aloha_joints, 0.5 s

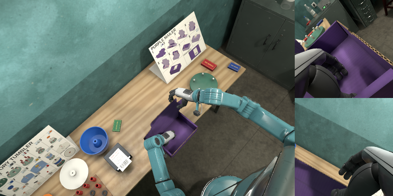R joints 77 12 -37 95 31 -91 50, 628 -48 1113, 22 32 -92, 97 0 24, 33, tips 15 23 124, 21 71 125, 4 71 125. L joints 66 13 -49 56 78 -76 -62, 575 61 817, -1 0 -100, -3 100 0, 43, tips 16 -18 124, 21 -76 125, 4 -76 125. Torso joints 263. Base. Camera 327 288 2067, 39 -24 -89, -69 -71 -11
[1.144, 0.220, -0.853, 0.976, 1.358, -1.325, -1.081, 0.45, 0.016, -0.018, 0.124, 0.021, -0.076, 0.125, 0.004, -0.076, 0.125, 1.347, 0.207, -0.639, 1.652, 0.533, -1.588, 0.875, 0.34, 0.015, 0.023, 0.124, 0.021, 0.071, 0.125, 0.004, 0.071, 0.125, 0.263, 0.000, 0.000, 0.000]

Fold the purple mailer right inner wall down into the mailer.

[1.134, 0.216, -0.860, 0.952, 1.354, -1.321, -1.100, 0.46, 0.015, -0.018, 0.124, 0.022, -0.077, 0.126, 0.004, -0.077, 0.126, 1.247, 0.246, -0.707, 1.600, 0.451, -1.350, 0.865, 0.26, 0.015, 0.027, 0.124, 0.021, 0.068, 0.125, 0.004, 0.069, 0.125, 0.261, 0.000, 0.000, 0.000]
